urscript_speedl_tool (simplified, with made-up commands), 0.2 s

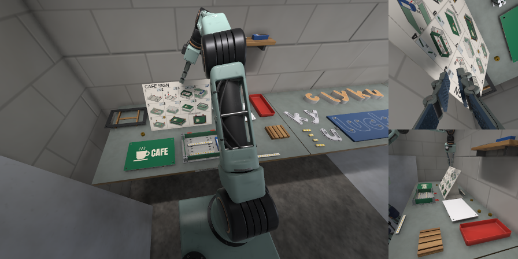R -64 382 690, -38 92 6, -16 0 -99, 17. Base. Head -8 50. Camera 691, 0 77 64, 100 0 0

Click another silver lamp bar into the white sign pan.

speedl(in_tool([-0.040, -0.046, -0.025, 0.29, -0.01, 0.65]), a=5)
rq_move(224)
set_base([0.000, 0.000, 0.00])
set_head([0.00, 0.00])
